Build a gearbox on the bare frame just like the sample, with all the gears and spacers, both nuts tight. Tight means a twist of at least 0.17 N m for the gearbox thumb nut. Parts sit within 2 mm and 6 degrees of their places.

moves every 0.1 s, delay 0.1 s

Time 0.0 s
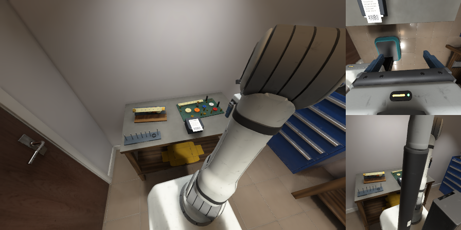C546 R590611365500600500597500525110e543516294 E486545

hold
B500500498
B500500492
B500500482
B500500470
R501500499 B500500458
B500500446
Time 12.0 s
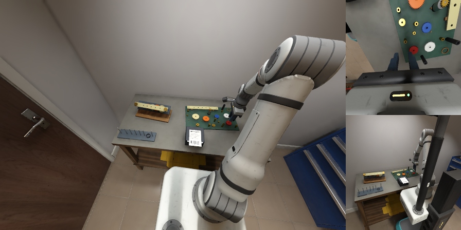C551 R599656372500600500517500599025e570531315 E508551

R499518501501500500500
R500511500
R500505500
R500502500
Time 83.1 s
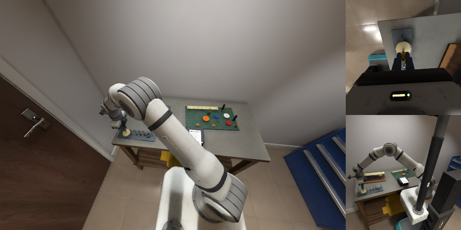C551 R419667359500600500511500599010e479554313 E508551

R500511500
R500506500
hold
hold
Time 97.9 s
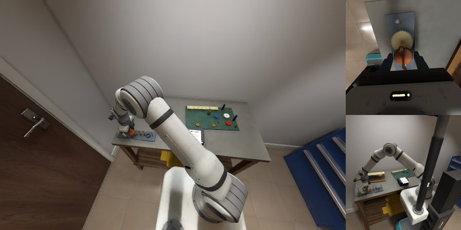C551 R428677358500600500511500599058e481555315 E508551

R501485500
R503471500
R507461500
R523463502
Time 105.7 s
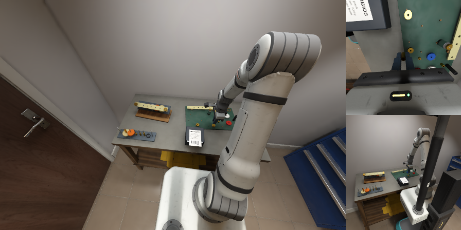C551 R570660370500600500508500600011e557528315 E508551

R443496495
R443496496
R443495496
R442495496
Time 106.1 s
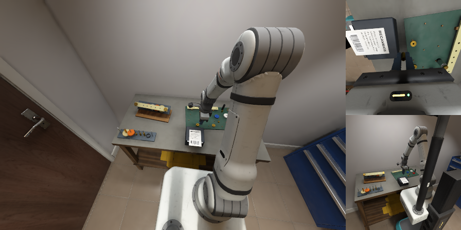C551 R546659367500600500509500600011e545525312 E508551

R442495496
R442496496
R443495496
R443495496500501500500
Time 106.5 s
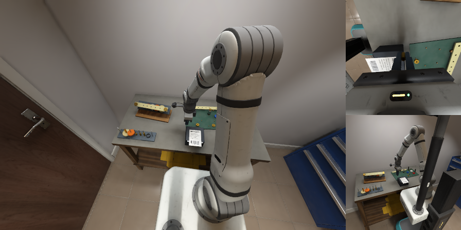C551 R522657365500600500509500600011e534524310 E508551

R442495496
R442496496
R442496496
R443496496
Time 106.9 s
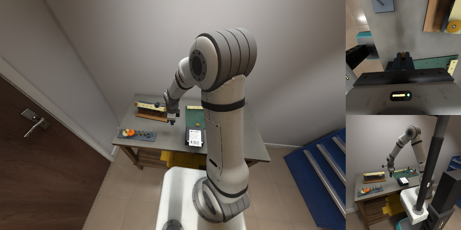C551 R498655363501600500510500599011e523526308 E508551

R442496496
R442496496
R442495496
R443495496500501501500
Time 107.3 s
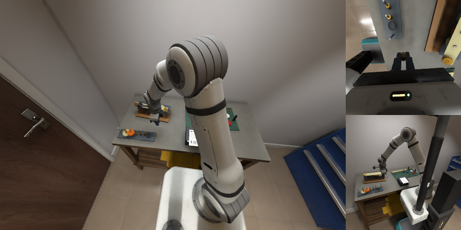C551 R474653362501600500510500599011e512529308 E508551

R443496496
R443496496
R443497495
R445501495
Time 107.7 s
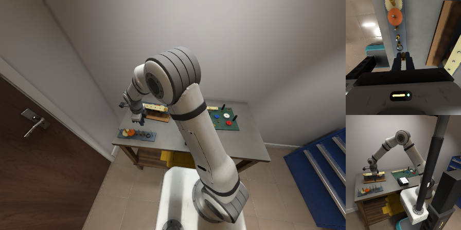C551 R450651360500600500511500599011e500534308 E508551

R450507496
R465515498
R482519499
R494516499
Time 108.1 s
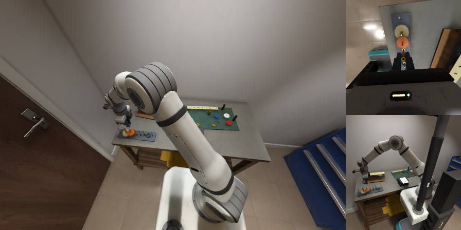C551 R430654358501600500511500599011e489543309 E508551

R499509500
R501505500
R501503500
hold
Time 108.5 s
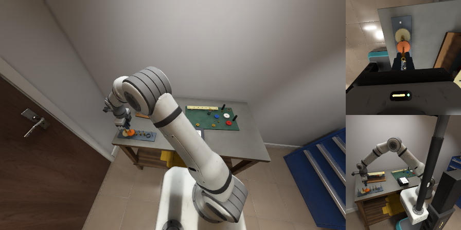C551 R428659358500600500511500599011e486545310 E508551

R500500500
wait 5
R500502500
R499504500
R499504500
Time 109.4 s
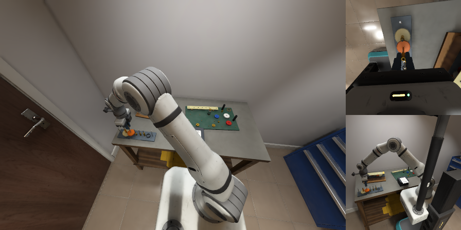C551 R428659358500600500511500599011e486546310 E508551

R500504500
R500504500
R500504500
R500503500
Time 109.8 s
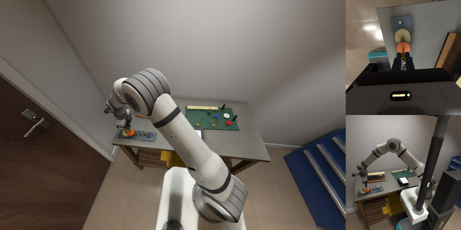C551 R428661358500600500511500599011e485547311 E508551

hold
hold
hold
R500506500
R500513500
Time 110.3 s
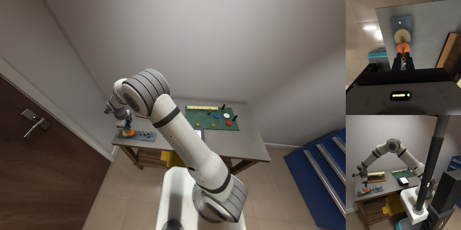C551 R428662358500600500511500599011e485547311 E508551

R500519500
R500521500
R500516500
R500510500
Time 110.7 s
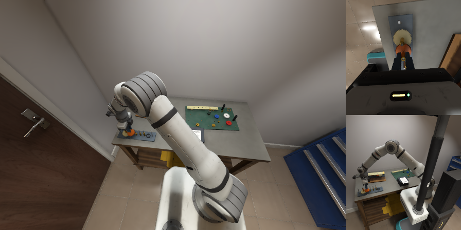C551 R428669358500600500511500599011e483551313 E508551

hold
hold
R500501500500500500540
R500501500500500500540
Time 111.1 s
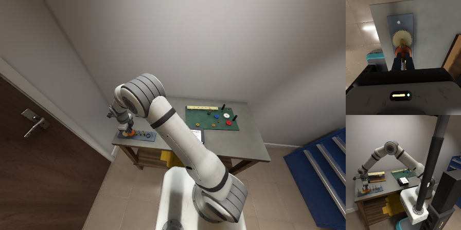C551 R428672358500600500511500599011e482552314 E508551

R500500500500500500540
R500500500500500500540
R500499500500500500536
hold
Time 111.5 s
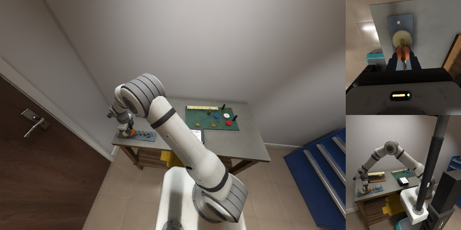C551 R428672358500600500511500599038e482552314 E508551

R500500500
hold
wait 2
R500498500
R500492500
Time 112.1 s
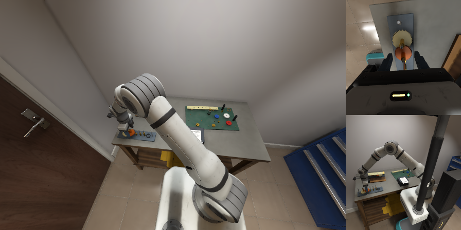C551 R428672358500600500511500599060e482552314 E508551

R500484500
R500471500
R500460500
R501450500
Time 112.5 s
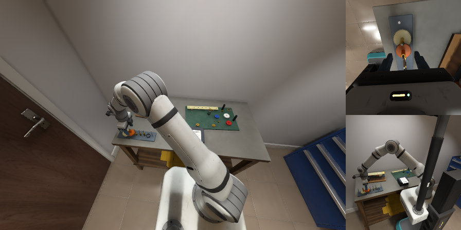C551 R428665358500600500511500599060e484548312 E508551

R505448501
R521457505
R538471509
R550486511
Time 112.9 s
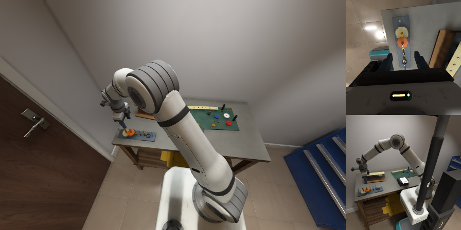C551 R432645359500600500511500599060e493539307 E508551

R553497512
R554504512
R554506512
R555506512500501499500
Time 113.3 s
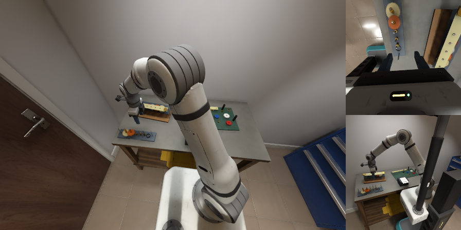C551 R453642364499600500511500599060e505531307 E508551

R555506512
R555506513
R555507512
R554506512
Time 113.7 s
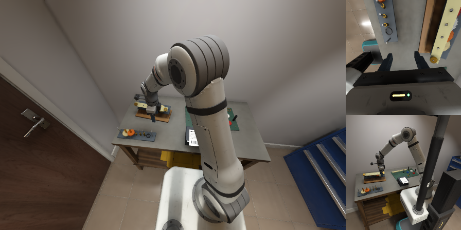C551 R476645369500600500512500599060e515528308 E508551

R554506512
R554507512
R555507512
R554506513
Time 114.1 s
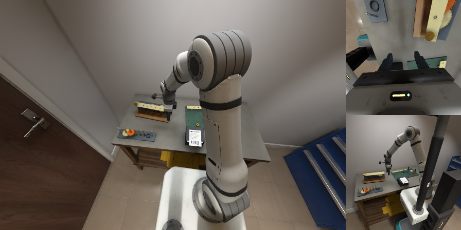C551 R499648374500600500512500599060e525526311 E508551

R555506512
R554507512500501500500
R554507513
R554506513
